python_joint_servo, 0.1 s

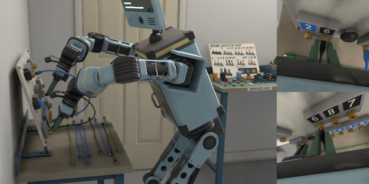R joints 131 8 -102 78 -99 64 -98, 633 36 258, 51 16 -85, -7 -97 -23, 12. L joints 128 36 -119 100 -115 55 -105, 615 195 131, 51 0 -86, 0 -100 0, 20. Torso joints 421. Base. Camera 611 1815 674, -22 -95 -23, -97 22 1
right.servo_j([2.279, 0.140, -1.784, 1.355, -1.736, 1.119, -1.702])
right.gripper.move(0.012)
left.servo_j([2.232, 0.630, -2.073, 1.737, -2.000, 0.964, -1.836])
left.gripper.move(0.020)
torso.move(0.421)
base.move(0.000, 0.000, 0.000)

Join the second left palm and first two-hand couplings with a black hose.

right.servo_j([2.282, 0.143, -1.782, 1.364, -1.735, 1.123, -1.697])
right.gripper.move(0.000)
left.servo_j([2.248, 0.644, -2.069, 1.763, -1.994, 0.974, -1.840])
left.gripper.move(0.021)
